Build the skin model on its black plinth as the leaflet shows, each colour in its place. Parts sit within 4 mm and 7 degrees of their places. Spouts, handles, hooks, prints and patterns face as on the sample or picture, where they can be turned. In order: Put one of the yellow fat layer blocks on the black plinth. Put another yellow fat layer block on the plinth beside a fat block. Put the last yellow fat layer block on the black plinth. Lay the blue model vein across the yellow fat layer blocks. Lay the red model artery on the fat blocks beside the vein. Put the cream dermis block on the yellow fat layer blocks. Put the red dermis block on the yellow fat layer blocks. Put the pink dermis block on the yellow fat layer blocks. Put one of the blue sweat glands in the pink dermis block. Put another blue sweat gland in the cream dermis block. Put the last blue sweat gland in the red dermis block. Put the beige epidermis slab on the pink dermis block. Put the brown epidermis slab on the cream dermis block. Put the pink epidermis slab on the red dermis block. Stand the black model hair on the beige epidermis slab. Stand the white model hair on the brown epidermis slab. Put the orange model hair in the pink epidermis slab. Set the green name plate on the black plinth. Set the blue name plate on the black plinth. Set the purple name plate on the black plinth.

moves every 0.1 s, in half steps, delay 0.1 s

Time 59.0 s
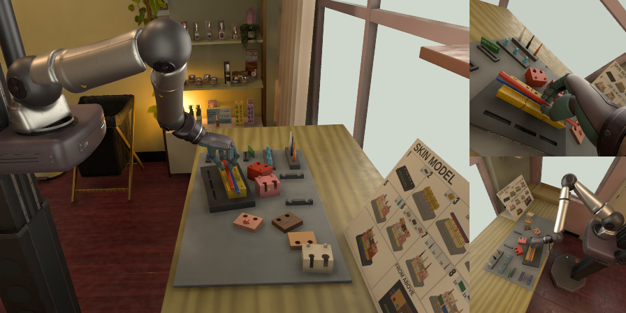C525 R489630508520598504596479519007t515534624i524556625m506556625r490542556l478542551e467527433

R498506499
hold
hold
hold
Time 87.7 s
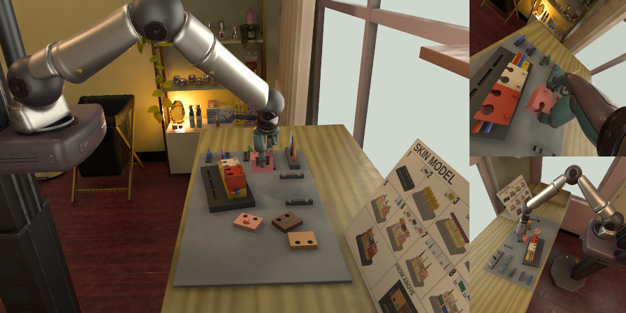C525 R515618504501600500505500600048t515516624i524578625m506578625r490541557l479540552e462508438

R464460528500554500500
R462478529500554500500r500502499l500501499
R462488529500552500500
R462494529500552500500
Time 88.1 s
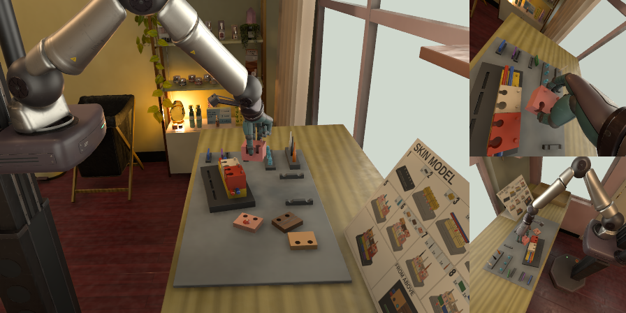C525 R510613508501600500530500595047t515516624i524578625m506578625r490542556l478542551e458500440

R462496529500552500500
R462498529500552500500
R462498529500552500500
R464498528500552500500
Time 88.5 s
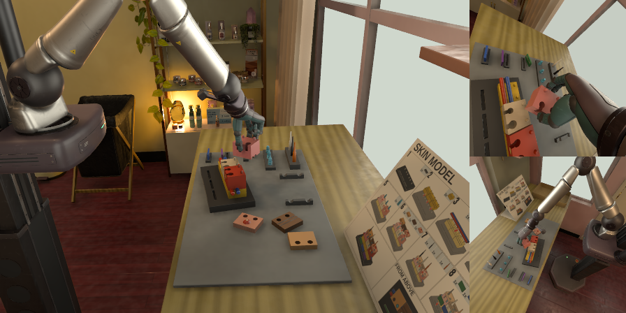C525 R503613514500600500559500581047t515516624i524578625m506578625r490543556l478542551e454492448

R464498528500552500500
R463498526500552500500e483474569
R462498529500554500500
R461498527500554500500
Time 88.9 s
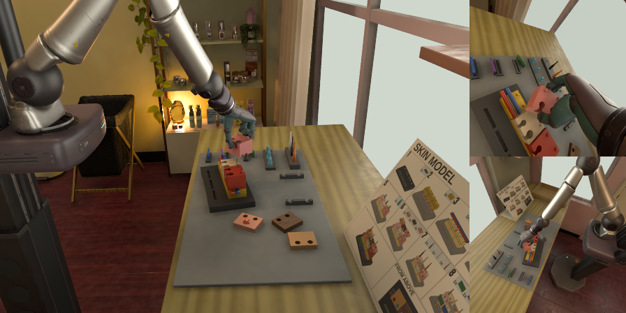C525 R498613518500600500579500561047t515516624i524578625m506578625r490543556l478542551e451488458

R461498527499552498500
R463504526499552498500
R465510526500550500500
R469526523500544500500
